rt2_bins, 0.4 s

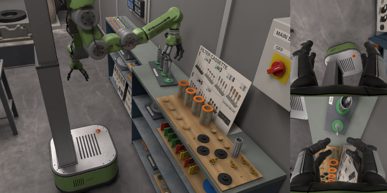R 589 -148 943, 2 -8 -100, 99 16 1, 40, tips 18 -28 147, 18 29 147, -18 28 146, -18 -28 146. L 73 432 575, 0 0 -100, 93 -36 0, 126, tips 18 74 147, 18 -74 147, -18 -74 147, -18 74 147. Base. Camera -89 -1382 1622, 31 76 -57, 93 -36 3

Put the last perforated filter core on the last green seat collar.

0 122 52 121 127 128 164 174 128 128 128 128 128 128 128 128 128 128 128 128 128 128 128 128 128 128 0 128 128 128 128 128 128 128 128 128 128 128 128 128 128 128
